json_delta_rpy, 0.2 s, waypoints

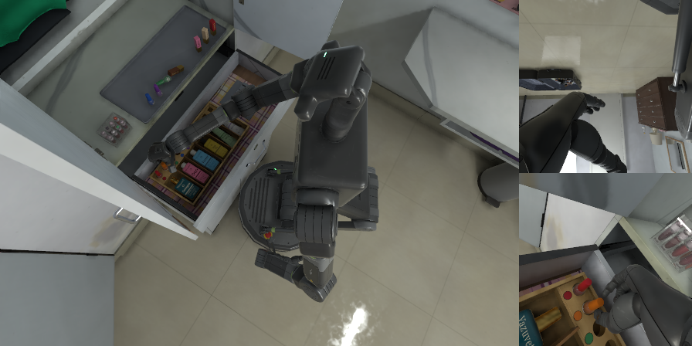R 602 -30 630, 2 3 -100, 100 9 2, 14, tips 16 27 124, 16 67 125, 7 44 71, -10 40 64, -22 40 58. L -105 310 555, -92 -21 34, 40 -45 80, 96, tips 15 12 123, 21 -106 124, 4 -106 125, -13 -107 122, -28 -104 102. Base. Camera 221 334 1815, -4 -30 -95, -99 -11 7

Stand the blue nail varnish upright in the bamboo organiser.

{"right": {"position": {"x": 2.9, "y": -10.9, "z": 34.1}, "grip": 0.17, "thumb": {"thumb_x": -1.0, "thumb_y": -2.0, "thumb_z": 0.0}, "index": {"index_x": -1.0, "index_y": 2.0, "index_z": 0.0}, "middle": {"middle_x": 0.0, "middle_y": 0.1, "middle_z": 1.7}, "ring": {"ring_x": 0.0, "ring_y": 0.1, "ring_z": 1.8}, "little": {"little_x": 1.0, "little_y": -0.3, "little_z": 1.1}}}
